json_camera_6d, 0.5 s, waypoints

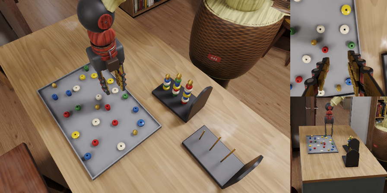R -107 -35 673, 1 54 84, 84 -45 29, 39. Base. Camera 668, 0 -55 -83
{"arm": {"position": [-0.107, -0.035, 0.673], "rotation": [-0.536, -0.706, 0.462, 0.844, -0.453, 0.287], "gripper": 0.039}, "base": [0.000, 0.000, 0.000]}

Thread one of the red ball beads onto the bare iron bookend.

{"arm": {"position": [-0.111, 0.045, 0.650], "rotation": [-0.601, -0.663, 0.446, 0.799, -0.503, 0.329], "gripper": 0.039}, "base": [0.000, 0.000, 0.000]}
